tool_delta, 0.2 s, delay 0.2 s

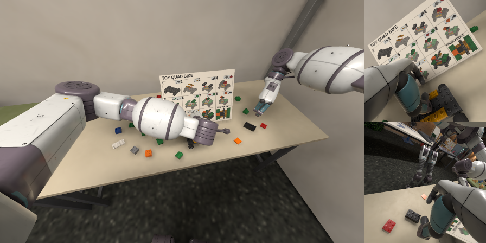R 417 477 463, 1 100 0, -62 1 -78, 26, tips 24 26 133, 25 90 135, 9 55 93. L 75 560 403, -2 99 17, 19 17 -97, 14, tips 24 -33 134, 26 -80 135, 9 -55 92. Base. Head 6 51. Camera 605, 0 77 63, 100 0 0

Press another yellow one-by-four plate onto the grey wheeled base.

R500500500t500500500i500500500m499500500 L500498495500500500517t502513500i499490499m500500499 B500500500
